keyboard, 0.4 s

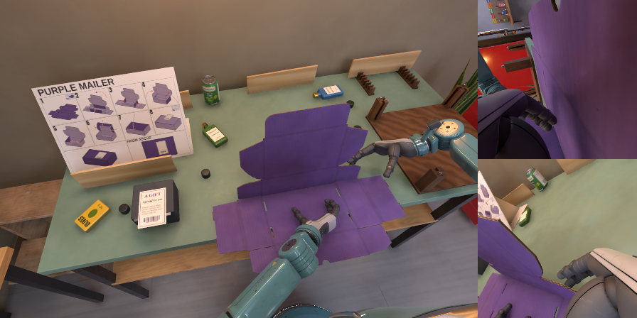R 359 621 414, -73 23 -65, -49 49 72, 96, tips 16 -12 123, 21 106 124, 2 103 126. L 195 705 324, -12 55 83, -98 4 -17, 88, tips 11 3 125, 17 -100 125, 4 -99 126. Base. Camera 1517, -3 81 59, 100 4 0

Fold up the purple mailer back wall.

R> d67 f3 w4 i7 q2 l1 thumb -1 0 0 middle 0 1 0 L> a16 r24 k10 q4 l2 z3 thumb 0 2 0 middle 0 -1 0
